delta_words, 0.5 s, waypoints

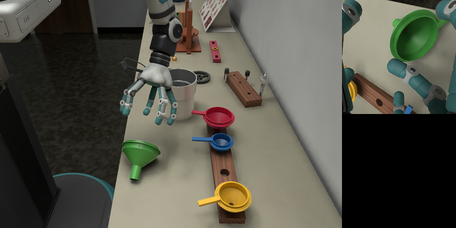R -74 496 649, -26 79 -56, 60 58 55, 89, tips 0 -75 147, 72 -24 147, -4 -5 133, -45 61 147, -72 -23 147. Base. Camera 1413, 0 61 80, 100 0 0

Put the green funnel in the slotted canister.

R left 18 down 93 tipnear 19 ccw 13 tipright 7 open 1t500500500i500500500m500500500r500500501l500500500 B500500500
